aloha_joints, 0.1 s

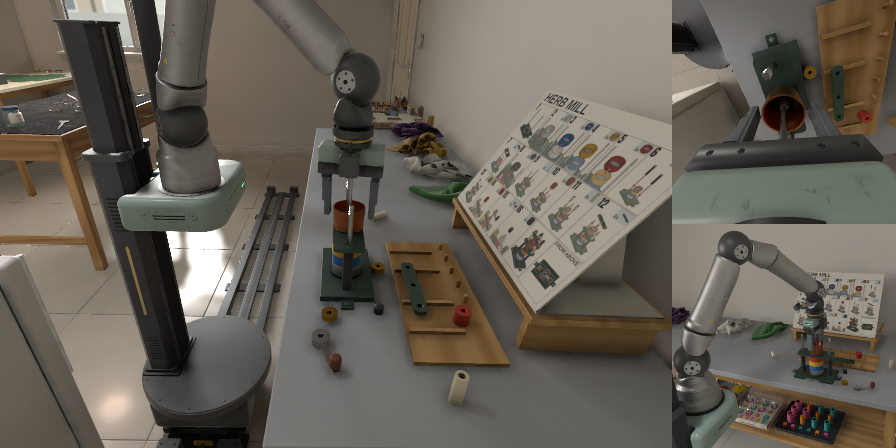R joints 50 24 17 106 -9 51 71, 435 -284 949, 0 0 -100, 99 -17 0, 70. Torso joints 484. Base. Camera 398 -891 1240, 2 88 -47, 100 -1 3
[0.865, 0.414, 0.298, 1.852, -0.150, 0.896, 1.246, 0.64, 0.484, 0.000, 0.000, 0.000]

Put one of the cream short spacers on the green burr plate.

[0.866, 0.403, 0.299, 1.850, -0.145, 0.908, 1.243, 0.64, 0.484, 0.000, 0.000, 0.000]
